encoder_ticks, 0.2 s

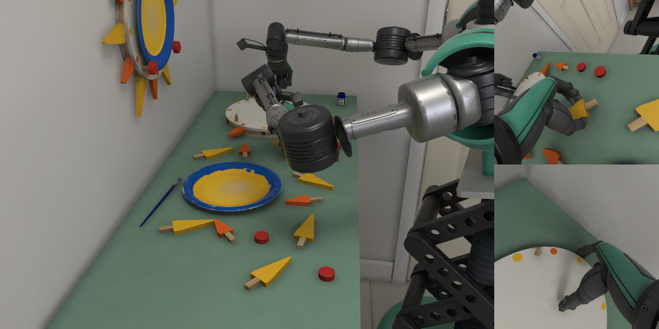R joints 82 24 -59 54 36 -99 92, 676 -273 39, -6 18 -98, 30 -94 -19, 96, tips 16 -12 123, 24 104 125, 6 106 125, -10 40 66, -21 39 60. L joints 83 35 -78 90 106 -72 -60, 484 30 36, 1 2 -100, 31 95 2, 32, tips 15 -23 124, 24 -70 125, 7 -69 125, -9 -40 60, -21 -40 55. Torso joints 190. Base. Camera 18 1131 603, 42 -78 -46, -89 -46 -3
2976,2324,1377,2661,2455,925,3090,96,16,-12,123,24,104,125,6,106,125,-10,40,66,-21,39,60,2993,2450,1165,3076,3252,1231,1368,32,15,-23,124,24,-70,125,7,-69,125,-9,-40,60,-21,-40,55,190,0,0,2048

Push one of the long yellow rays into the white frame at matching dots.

2969,2322,1376,2666,2454,926,3098,96,16,-13,123,24,106,124,6,106,125,-10,40,65,-21,39,59,3000,2485,1151,3126,3220,1305,1492,17,16,-35,122,23,-64,124,6,-63,123,-9,-40,58,-21,-40,53,191,0,0,2048
